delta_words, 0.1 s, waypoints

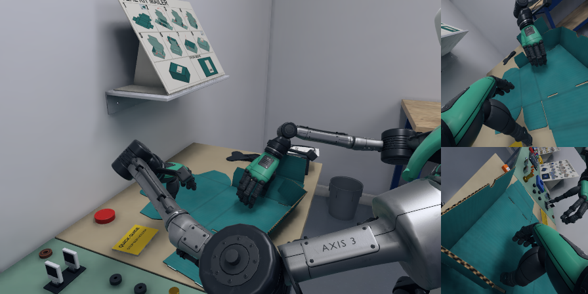R 114 488 820, -20 97 14, -59 -1 -80, 69, tips 15 4 125, 21 88 126, 4 89 125, -12 90 122, -28 92 108. L -97 411 676, 9 97 21, -41 22 -89, 96, tips 16 10 124, 21 -104 125, 4 -104 126, -13 -105 122, -28 -102 104. Base. Camera 521, 0 37 93, 100 -1 0

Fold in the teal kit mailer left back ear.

R down 30 tipaway 0 open 1t500500500i500501500m500500500l500500500 L left 2 tipaway 0t500499500i500500500m500500500r500500500l500498499 B500500500
